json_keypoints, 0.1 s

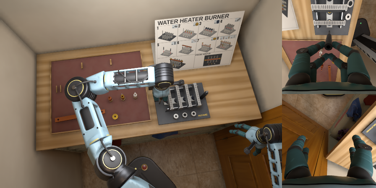R 547 -78 135, 0 0 -100, 0 100 0, 112, tips 19 -66 131, 19 66 131, -19 66 131, -19 -66 131. L 400 326 191, 1 1 -100, -58 -82 -1, 13, tips 18 13 130, 19 -15 131, -19 -6 131, -19 5 131. Base. Camera 150 175 1077, 21 22 -95, 73 -68 0
{"right": {"points": [547.6, -77.4, 254.7, 547.3, -143.4, 134.7, 547.3, -11.7, 134.6], "thumb": [18.6, -65.9, 131.2], "index": [18.6, 65.7, 131.2], "middle": [-18.6, 65.7, 131.2], "ring": [-18.6, -65.7, 131.2]}, "left": {"points": [398.2, 324.5, 310.8, 390.2, 312.3, 190.5, 409.2, 339.0, 191.0], "thumb": [18.4, 13.5, 130.1], "index": [18.6, -15.5, 130.5], "middle": [-18.6, -6.3, 131.1], "ring": [-18.6, 4.9, 131.3]}, "base": [0.0, 0.0, 0.000]}

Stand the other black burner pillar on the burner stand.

{"right": {"points": [547.4, -77.3, 254.7, 547.3, -143.2, 134.8, 547.3, -11.5, 134.7]}, "left": {"points": [398.6, 324.3, 298.2, 394.3, 317.3, 178.1, 405.9, 333.6, 178.4], "thumb": [18.4, 7.6, 128.1], "index": [18.6, -5.9, 127.4], "middle": [-18.6, 5.7, 125.5], "ring": [-18.6, -7.2, 125.5]}}
